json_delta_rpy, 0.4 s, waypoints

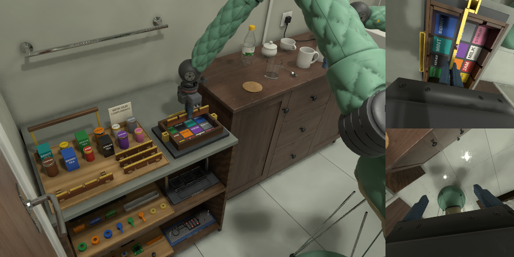R 632 -116 1018, 0 0 -100, 0 -100 0, 110. L 663 520 834, -1 0 -100, -95 -30 1, 4. Base. Camera -303 789 1609, 73 -22 -65, -26 -96 3

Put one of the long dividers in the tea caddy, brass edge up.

{"right": {"position": {"x": 0.0, "y": 0.2, "z": 0.0}}, "left": {"position": {"x": 0.2, "y": -1.3, "z": -5.9}, "rotation": {"roll": -0.2, "pitch": -0.3, "yaw": 0.0}, "grip": 0.00}, "base": {"forward": 0.1, "left": 0.5, "turn_left": 0.0}}
